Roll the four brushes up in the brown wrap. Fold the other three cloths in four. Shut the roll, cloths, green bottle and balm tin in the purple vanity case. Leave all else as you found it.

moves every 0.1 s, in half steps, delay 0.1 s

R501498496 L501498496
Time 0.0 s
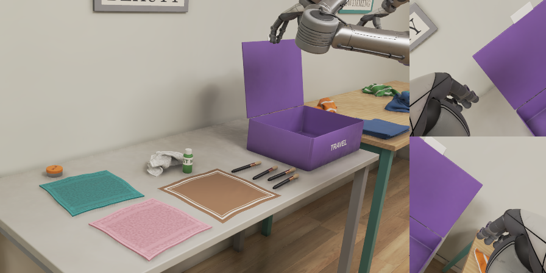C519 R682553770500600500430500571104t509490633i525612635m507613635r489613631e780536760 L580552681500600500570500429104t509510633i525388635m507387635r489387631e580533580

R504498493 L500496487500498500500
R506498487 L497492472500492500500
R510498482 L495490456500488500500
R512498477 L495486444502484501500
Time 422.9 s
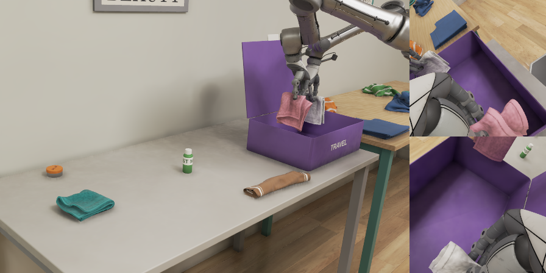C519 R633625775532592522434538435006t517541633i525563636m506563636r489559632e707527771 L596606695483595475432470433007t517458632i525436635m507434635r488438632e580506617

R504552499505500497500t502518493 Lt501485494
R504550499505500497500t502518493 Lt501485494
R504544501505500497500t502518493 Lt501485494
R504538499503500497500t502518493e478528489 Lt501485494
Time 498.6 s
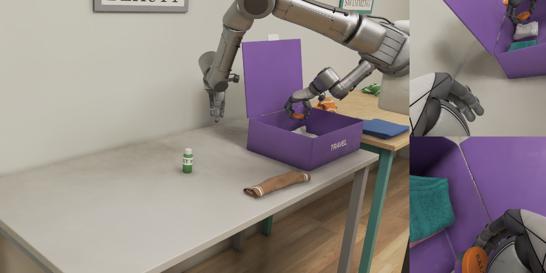C519 R612641747514592537407499537049t513519634i525584635m507585636r489579632e702565761 L516623662506600500487500401050t513482634i525416635m507416635r489416631e536512581

R491530489t499517497 L448512460t499504500i500496500m500496500r500496500e491536482
R494528492500502500500t499517497 L451512463t499506500i500494500m500494500r500494500e492540480
R496522492t499517497 L461510471t499507500i500493500m500493500r500493500e494532485
R497516495t499517497 L472506476i500496500e495528490
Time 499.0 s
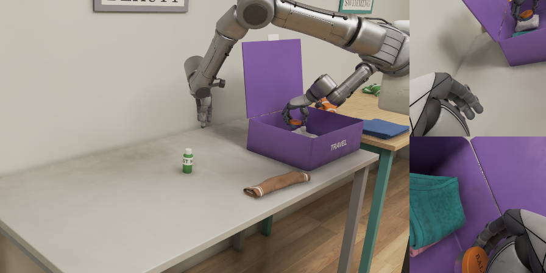C519 R610647745515592536407500538049t513519634i525584635m507585636r489579632e699570759 L505626654506600500487500401062t512488634i525410636m507410635r489409631e535519576

Rt499517497 L487502487
R503502499t499517497
Rt499517497
Rt499517497 L504498501
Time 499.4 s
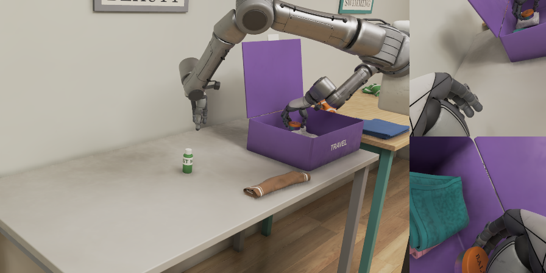C519 R609649745515592536407500538049t513519634i525584635m507585636r489579632e698571759 L503626653506600500487500401066t512490634i525408635m507408635r489407631e535521575

Rt499517497
Rt499517497
R504498501t499517497
R506498502t499517497 L506496502
Rt499517497
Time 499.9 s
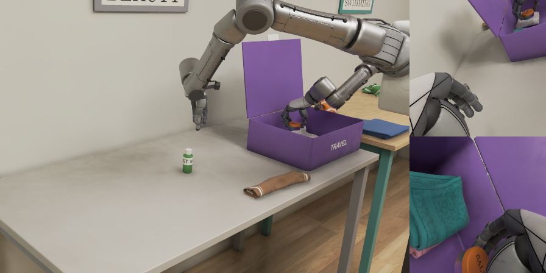C519 R610649745515592536407500538049t513519634i525584635m507585636r489579632e699571759 L503626653506600500487500401066t512490634i525408635m507408635r489407631e535521575

Rt499517497
Rt499517497
R503498499500502500500t499517497
R502498501500498500500t499517497 L500500500
R501500503499488497500t498517497 L494504498
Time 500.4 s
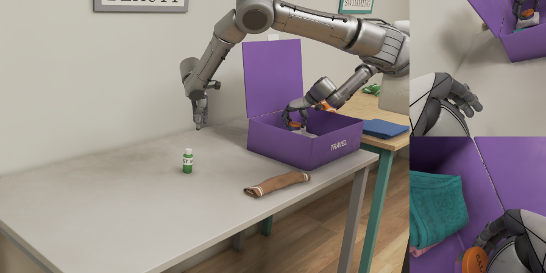C519 R610649745515592536408500538049t513519634i525584635m507585636r489579632e699571759 L503626653506600499487500401066t512490634i525408635m507408635r489407631e535521575

R500504506499480496500t498517497 L489510496e495524503
R499506508497474495500t498517497 L483514494e494534500
R499508510498472493500t498517497 L482518492e494538500
R499510508498472493500t498517497 L481522494e495540503
